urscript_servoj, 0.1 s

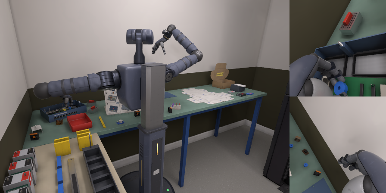R joints 13 109 36 101 123 -93 3, 357 -380 462, 0 0 -100, 91 42 0, 96, tips 15 -12 123, 21 106 124, 4 106 125, -13 107 122, -28 104 102. L joints 65 76 -76 94 103 -47 -33, 523 388 41, 0 1 -100, -75 67 1, 17, tips 16 -30 124, 24 -62 125, 7 -63 125, -10 -41 58, -21 -40 52. Torso joints 691. Base. Camera -876 536 547, 81 -51 -31, -53 -85 1
servoj([0.2207, 1.8975, 0.6275, 1.7677, 2.1515, -1.6274, 0.0543]) # right
rq_move(0) # right
set_thumb([0.015, -0.012, 0.123]) # right
set_index([0.021, 0.106, 0.124]) # right
set_middle([0.004, 0.106, 0.125]) # right
set_ring([-0.013, 0.107, 0.122]) # right
set_little([-0.028, 0.104, 0.102]) # right
servoj([1.1260, 1.3308, -1.3237, 1.6394, 1.7918, -0.8256, -0.5813]) # left
rq_move(209) # left
set_thumb([0.016, -0.030, 0.124]) # left
set_index([0.024, -0.062, 0.125]) # left
set_middle([0.007, -0.063, 0.125]) # left
set_ring([-0.010, -0.041, 0.058]) # left
set_little([-0.021, -0.040, 0.052]) # left
set_torso([0.691])
set_base([0.000, 0.000, 0.0000])

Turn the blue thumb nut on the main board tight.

servoj([0.2177, 1.8994, 0.6271, 1.7663, 2.1520, -1.6252, 0.0530]) # right
servoj([1.1219, 1.2300, -1.2639, 1.4457, 2.0029, -1.0797, -1.0923]) # left
rq_move(248) # left
set_thumb([0.018, -0.056, 0.114]) # left
set_index([0.022, -0.047, 0.120]) # left
set_middle([0.006, -0.050, 0.119]) # left
set_ring([-0.011, -0.042, 0.056]) # left
set_little([-0.021, -0.041, 0.051]) # left
